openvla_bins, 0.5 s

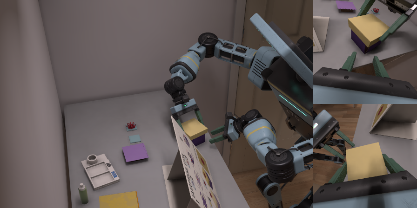R 161 108 1783, 39 92 -1, -83 34 -44, 97. L 255 147 1785, -78 38 50, 23 -57 79, 50. Base. Camera 1993, -3 -82 -58

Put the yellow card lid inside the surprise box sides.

126 132 131 128 128 128 204 128 128 128 128 128 128 116 128 128 128
